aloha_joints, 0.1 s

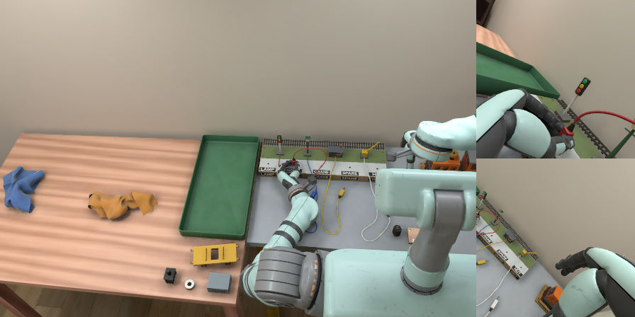R joints 124 52 -90 127 -128 93 -104, 403 -40 327, 0 0 -100, 100 0 0, 81, tips 13 -10 103, 18 89 104, 3 90 105. L joints 22 20 -27 79 107 57 -23, 609 250 45, 94 -26 -20, -27 -96 -1, 8, tips 16 -28 104, 15 -49 105, 4 -49 106. Torso joints 275. Camera -347 192 1236, 62 16 -77, 11 -99 -11
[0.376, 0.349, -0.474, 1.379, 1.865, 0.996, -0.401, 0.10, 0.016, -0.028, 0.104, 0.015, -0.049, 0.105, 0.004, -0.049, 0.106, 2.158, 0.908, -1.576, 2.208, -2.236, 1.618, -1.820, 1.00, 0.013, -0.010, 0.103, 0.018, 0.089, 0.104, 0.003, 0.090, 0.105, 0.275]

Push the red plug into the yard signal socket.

[0.373, 0.349, -0.474, 1.383, 1.865, 0.997, -0.403, 0.12, 0.016, -0.027, 0.104, 0.014, -0.051, 0.105, 0.004, -0.051, 0.106, 2.157, 0.908, -1.576, 2.208, -2.237, 1.617, -1.820, 1.00, 0.013, -0.010, 0.103, 0.018, 0.089, 0.104, 0.003, 0.090, 0.105, 0.275]
